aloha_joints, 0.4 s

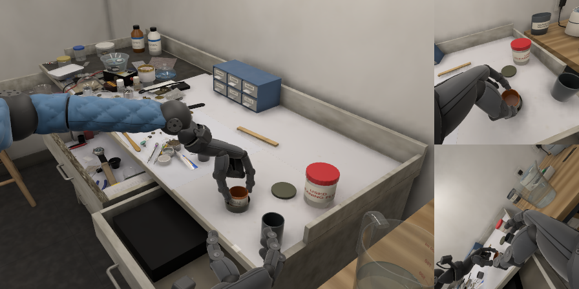R joints 40 8 -73 112 -40 -67 162, 501 118 116, 54 84 0, 84 -53 -13, 72, tips 17 2 124, 28 91 125, 6 90 124, -17 91 121. L joints 85 58 -85 87 83 -42 40, 643 295 39, -4 -42 -91, -100 -3 6, 25, tips 17 -16 124, 26 -70 125, 6 -45 63, -14 -43 57. Torso joints 281. Camera 207 -216 567, 51 68 -52, 80 -60 -1
[1.475, 1.009, -1.482, 1.515, 1.447, -0.734, 0.699, 0.26, 0.017, -0.016, 0.124, 0.026, -0.070, 0.125, 0.006, -0.045, 0.063, -0.014, -0.043, 0.057, 0.707, 0.148, -1.276, 1.960, -0.706, -1.164, 2.819, 0.75, 0.017, 0.002, 0.124, 0.028, 0.091, 0.125, 0.006, 0.090, 0.124, -0.017, 0.091, 0.121, 0.281]

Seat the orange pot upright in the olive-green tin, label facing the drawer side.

[1.460, 1.002, -1.483, 1.507, 1.440, -0.718, 0.698, 0.10, 0.019, -0.027, 0.123, 0.025, -0.060, 0.123, 0.006, -0.045, 0.064, -0.013, -0.043, 0.057, 0.707, 0.148, -1.276, 1.960, -0.706, -1.164, 2.819, 0.75, 0.017, 0.002, 0.124, 0.028, 0.091, 0.125, 0.006, 0.090, 0.124, -0.016, 0.091, 0.121, 0.281]
